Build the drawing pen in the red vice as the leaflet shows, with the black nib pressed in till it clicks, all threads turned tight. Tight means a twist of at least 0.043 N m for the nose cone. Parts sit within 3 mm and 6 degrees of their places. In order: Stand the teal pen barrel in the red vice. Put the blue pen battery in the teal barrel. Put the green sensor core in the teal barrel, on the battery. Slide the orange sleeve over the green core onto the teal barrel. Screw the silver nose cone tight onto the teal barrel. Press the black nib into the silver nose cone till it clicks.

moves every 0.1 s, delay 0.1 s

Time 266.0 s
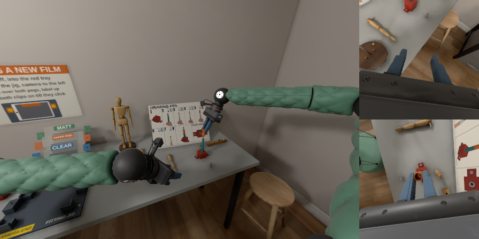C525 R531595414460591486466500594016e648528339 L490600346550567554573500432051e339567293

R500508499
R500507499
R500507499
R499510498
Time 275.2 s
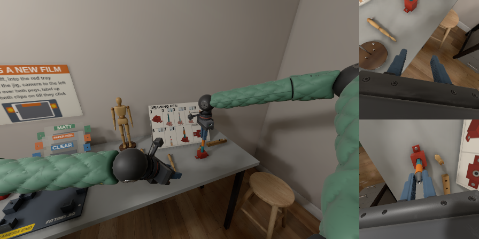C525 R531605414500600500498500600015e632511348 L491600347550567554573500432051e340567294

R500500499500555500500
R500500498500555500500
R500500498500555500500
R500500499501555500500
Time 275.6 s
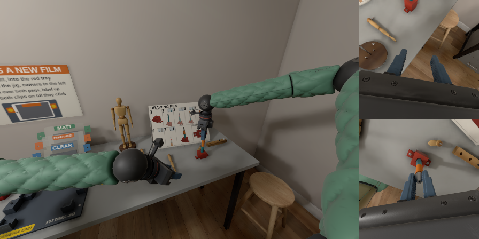C525 R531605414500600500571500570015e630507348 L491600347550567554573500432051e340567294

R500500499500555500500e488489504
R500500499500555500500
R500500499500554500500
R500501498500554500500
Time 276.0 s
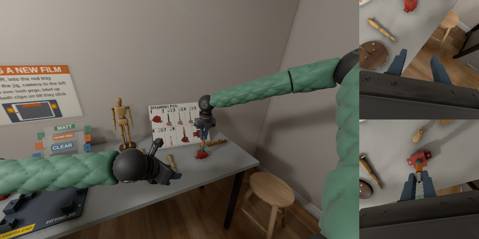C525 R531605414500600500600500495015e627501347 L491600347550567554573500432051e340567294

R500500498500555500500
R500500499500555500500
R500501499500555499500
R500501498500554499500
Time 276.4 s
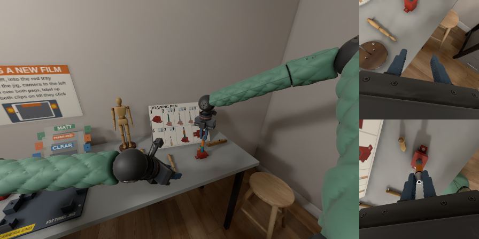C525 R531605414500600500565500424015e621492346 L491600347550567554573500432051e340567294

R500501498501556500500
R500501498500555500500
R500501499500554500500
R500501499500543500500
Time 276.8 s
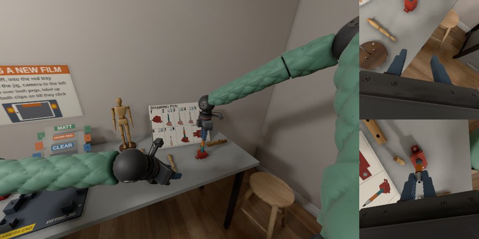C525 R531605414500600500491500400015e613482344 L491600347550567554573500432051e340567294

R500500498500521500500
R500500499500505500500
hold
hold
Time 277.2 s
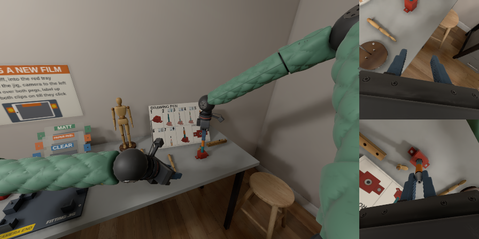C525 R531605414500600500480500402015e611480344 L491600347550567554573500432051e340567294

hold
R500501498501500500510
R500501498501500500509
hold
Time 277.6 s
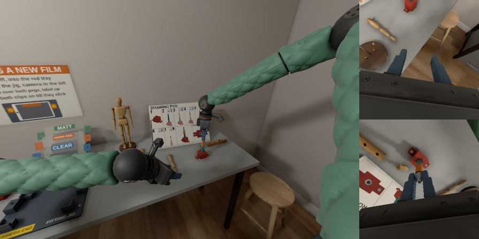C525 R531605414500600500480500402015e611480344 L491600347551567554573500432051e340567294

hold
hold
hold
R499496498500488500500
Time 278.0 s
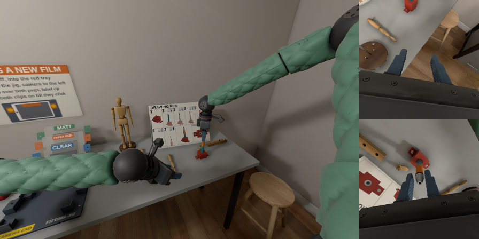C525 R531606414500600500480500402024e610480343 L491600346550567554573500432051e340567293

R499497498500466499500
R500499499500451500500
R500499499500447500500
R500498499500447500500
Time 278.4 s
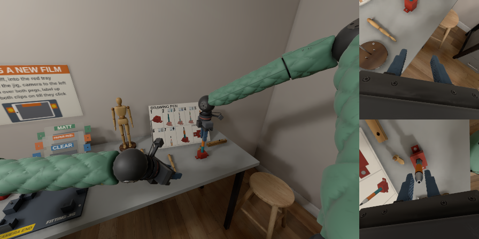C525 R531606414500600500551500414024e618489345 L491600346550567554573500432051e340567294

R499497499500446500500
R499498498500447500500
R499498498500446500500
R500498499501446500500
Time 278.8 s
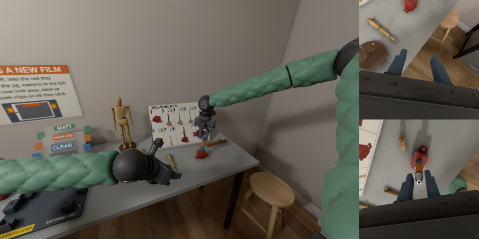C525 R531606414500600500595500468024e625498346 L491600346551567554573500432051e340567294

R500499499500446500500
R500499499500446500500
R500498499500446500500
R500498498500446500500
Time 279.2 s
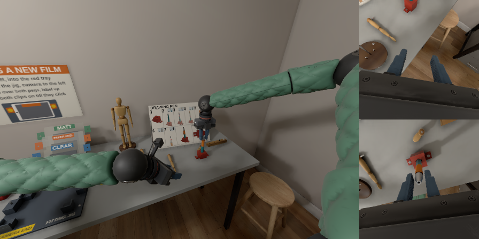C525 R531606414500600500583500555024e629505347 L491600346550567554573500432051e340567293

R500498498500447500500
R499498498501447500500
R499498499501447500500
R500498499500445500500
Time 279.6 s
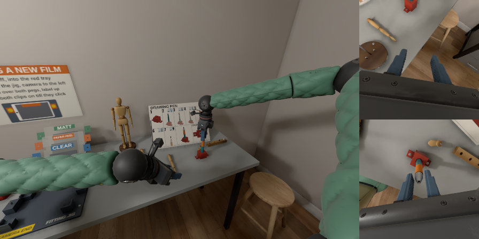C525 R531606414500600500528500596024e632510348 L491600346550567554573500432051e340567293

R500499499500446500500
R500498499500447500500e499512506
R500498498500446499500
R499498498501446500500
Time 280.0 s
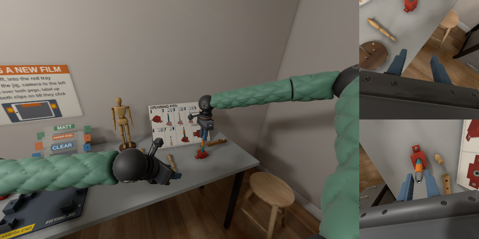C525 R531606414500600500441500581024e634514348 L491600346550567554573500432051e340567293

R499497499501446500500
R500498499500447500500e497510507
R500499498500446500500
R500499498500457500500
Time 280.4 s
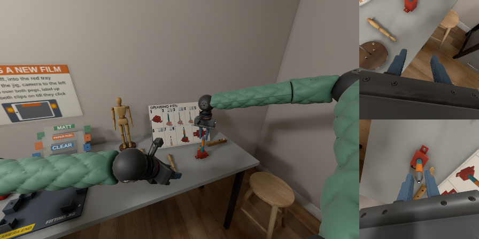C525 R531606414500600500403500523024e635518349 L491600346550567554573500432051e340567293

R500498499500480500500
hold
hold
R499498498501500500476
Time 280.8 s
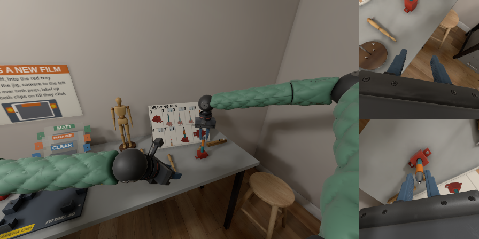C525 R531606414500600500400500506024e635519349 L491600346551567554573500432051e340567293

hold
hold
R500498499
hold
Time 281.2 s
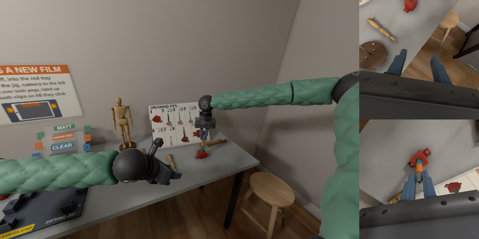C525 R531606414500600500400500506015e635519349 L491600346550567554573500432051e340567293

hold
R500498499500513500500
R500498499500535500500
R499498499500550500500e492495505
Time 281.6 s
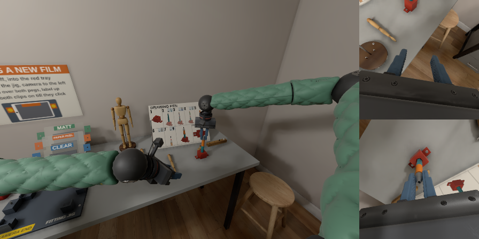C525 R531606414500600500408500539015e635518348 L491600346550567554573500432051e340567293

R499498499500554500500
R500498499500555500500
R500498498500556500500
R500498498500557500500e491492504
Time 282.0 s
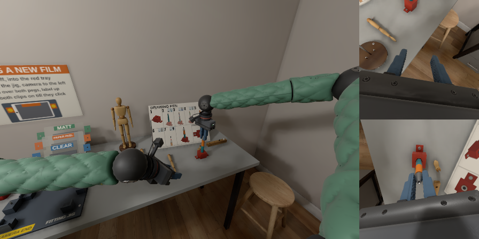C525 R531606414500600500458500591015e634514348 L491600346550567554573500432051e340567293

R499498499500555500500
R500498499500556500500
R500498499500555500500
R500498499500555500500e489490504
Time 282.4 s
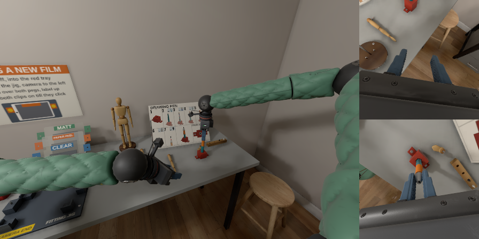C525 R531606414500600500548500588015e632509348 L491600346550567554573500432051e340567293

R500498499500555500500
R500498499501555500500
R500498498501556500500
R499498498500555500500
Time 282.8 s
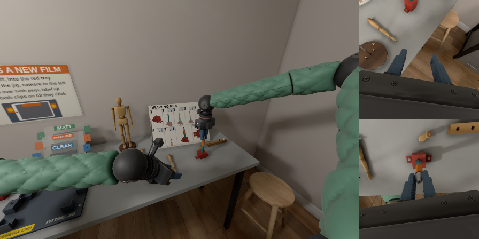C525 R531606414500600500594500533015e629503347 L491600346550567554573500432051e340567294

R499498499500555500500e485487504
R500498499500556499500
R500498499500555500500
R500498499500555500500
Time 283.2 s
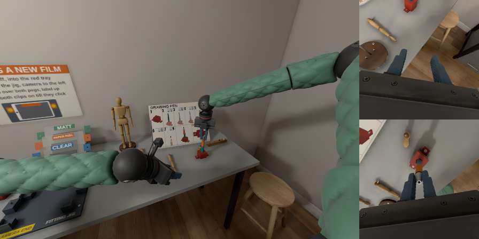C525 R531606414500600500588500452015e624496346 L491600346550567554573500432051e340567294

R500498499500555500500
R500498498500556500500
R500498498501556499500
R500498499501555499500
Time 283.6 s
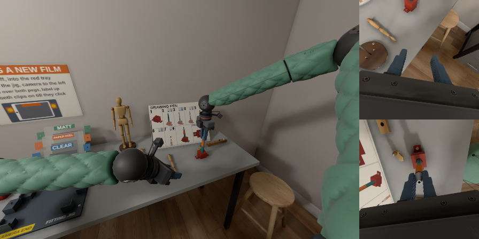C525 R531606414500600500523500403015e616486344 L491600346550567554573500432051e340567294

R499498499500555500500
R500498499500543500500
R500498499500520500500
hold
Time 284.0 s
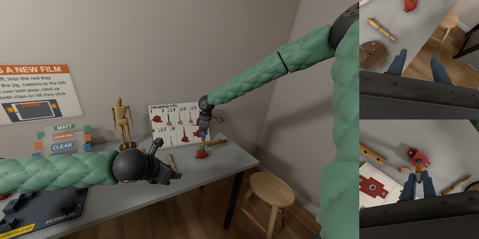C525 R531606414500600500464500407015e610478343 L491600346551567554573500432051e340567294

hold
hold
hold
R499498498501500499510
